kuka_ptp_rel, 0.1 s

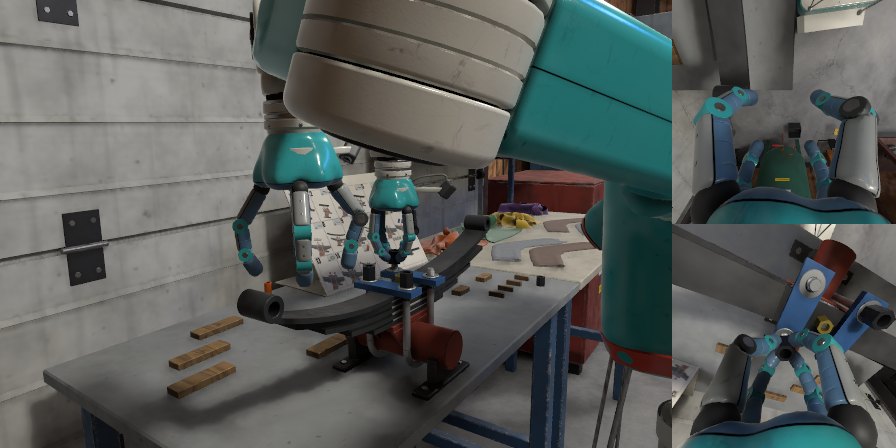R joints 91 21 -68 80 -90 95 -166, 452 8 182, -1 0 -100, 46 89 0, 15, tips 0 -13 123, 16 0 123, 0 15 123, -12 0 123. L joints 70 89 -49 118 -74 99 -93, 375 367 258, -1 -1 -100, -78 -63 1, 77, tips 0 45 123, 45 0 123, 0 -45 123, -45 0 123. Torso joints 430. Base. Camera 77 765 381, 54 -83 -17, -84 -54 -3

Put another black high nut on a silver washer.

R: PTP_REL {A1 -0.17, A2 0.04, A3 -0.10, A4 0.02, A5 -0.12, A6 -0.13, A7 -0.08}
R: GRIP(0.7)
L: GRIP(76.5)
